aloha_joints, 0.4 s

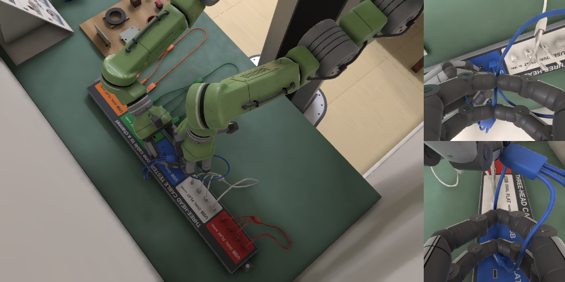R joints 4 11 40 32 87 -93 26, 613 -21 66, 20 83 -52, 97 -23 0, 0, tips 18 -2 145, 18 6 148, -18 6 145, -18 -2 142. L joints -18 17 50 42 139 125 31, 606 12 138, 12 -9 -99, 57 82 0, 0, tips 18 8 131, 18 -5 131, -18 -7 132, -18 7 132. Torso joints 732. Base. Camera 829 185 980, -32 -17 -93, -61 79 6
[-0.321, 0.300, 0.866, 0.730, 2.421, 2.180, 0.535, 0.00, 0.018, 0.008, 0.131, 0.018, -0.005, 0.131, -0.018, -0.007, 0.132, -0.018, 0.007, 0.132, 0.066, 0.189, 0.693, 0.557, 1.526, -1.625, 0.455, 0.00, 0.018, -0.002, 0.145, 0.018, 0.006, 0.148, -0.018, 0.006, 0.145, -0.018, -0.002, 0.142, 0.732, 0.000, 0.000, 0.000]

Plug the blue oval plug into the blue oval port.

[-0.321, 0.300, 0.866, 0.731, 2.421, 2.180, 0.536, 0.00, 0.018, 0.001, 0.126, 0.018, 0.006, 0.124, -0.018, 0.004, 0.124, -0.018, -0.005, 0.125, 0.066, 0.188, 0.693, 0.557, 1.526, -1.625, 0.454, 0.00, 0.019, 0.038, 0.110, 0.018, -0.051, 0.083, -0.018, -0.043, 0.093, -0.018, 0.043, 0.096, 0.732, 0.000, 0.000, 0.000]
